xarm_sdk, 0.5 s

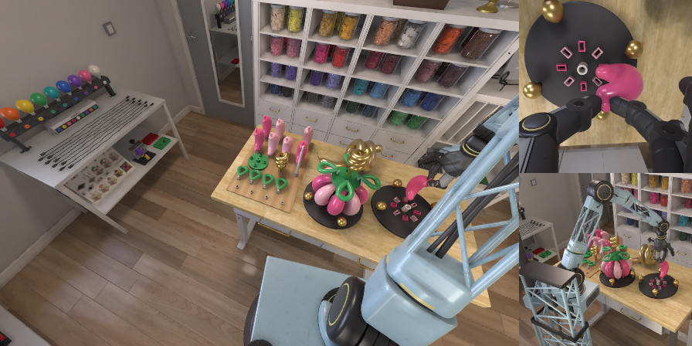R 612 -350 209, 8 -2 -100, 98 -20 9, 5, tips 0 -16 175, 30 95 177, 0 13 177, -30 95 177. Base. Camera 13 220 848, 59 14 -79, 22 -97 0
arm.set_servo_cartesian([611.7, -349.9, 209.3, 175.1, 0.3, 78.4])
arm.set_gripper_position(31)
arm.move_thumb(0.0, -15.6, 174.8)
arm.move_index(30.3, 94.7, 176.6)
arm.move_middle(0.0, 13.2, 177.3)
arm.move_ring(-30.3, 94.6, 176.6)
base.move(0.0, 0.0, 0.0)

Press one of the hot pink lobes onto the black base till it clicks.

arm.set_servo_cartesian([612.2, -349.9, 199.7, 175.1, 0.3, 78.4])
arm.set_gripper_position(0)
arm.move_thumb(0.0, 0.6, 167.1)
arm.move_index(30.3, 94.6, 176.6)
arm.move_middle(0.0, -14.5, 163.4)
arm.move_ring(-30.3, 94.6, 176.7)
